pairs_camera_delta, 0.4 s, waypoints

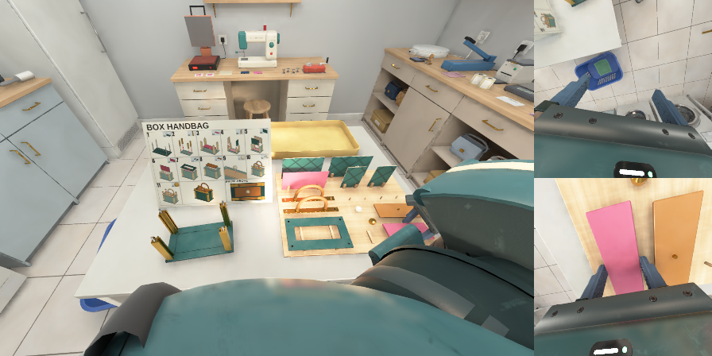R 472 167 621, -7 70 71, -7 -72 69, 57. L -547 23 203, 0 69 72, -39 66 -64, 110. Base. Head -29 46. Camera 588, 0 -70 -72

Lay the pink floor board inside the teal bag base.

R: position x=+0 y=-6 z=-6 grip=-11 | L: position x=+0 y=+0 z=+0 | head pan=+0.1 tilt=+0.0
